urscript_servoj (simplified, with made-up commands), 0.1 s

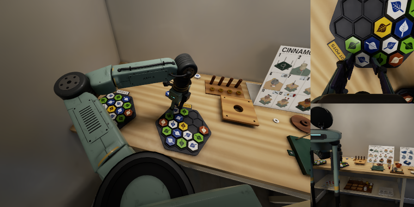R joints -36 93 83 126 -97 -94 52, 568 -177 42, 0 0 -100, -61 79 0, 50. Torso joints 618. Base. Head -10 52. Camera 230 -13 540, 61 -11 -79, -17 -98 0
servoj([-0.6254, 1.6256, 1.4488, 2.2045, -1.6851, -1.6374, 0.8992])
rq_move(148)
set_torso([0.618])
set_base([0.000, 0.000, 0.0000])
set_head([-0.1745, 0.9053])

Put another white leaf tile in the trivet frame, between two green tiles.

servoj([-0.6258, 1.6302, 1.4395, 2.2029, -1.6944, -1.6431, 0.9003])
